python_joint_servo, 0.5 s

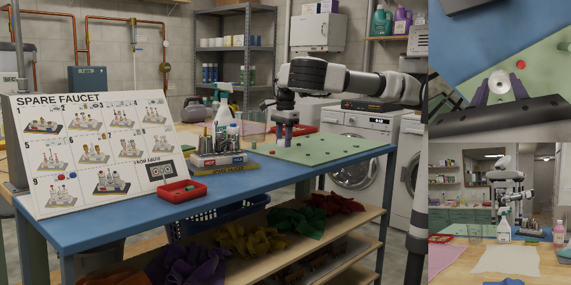R joints -77 97 92 119 84 85 57, 649 129 924, 0 0 -100, 99 -15 0, 43. Torso joints 650. Base. Camera -339 1082 1208, 82 -54 -21, -55 -84 1
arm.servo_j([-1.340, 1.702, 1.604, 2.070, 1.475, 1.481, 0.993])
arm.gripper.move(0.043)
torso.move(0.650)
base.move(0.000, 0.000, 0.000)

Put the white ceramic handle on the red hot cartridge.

arm.servo_j([-1.447, 1.760, 1.492, 1.851, 1.371, 1.596, 1.303])
arm.gripper.move(0.038)
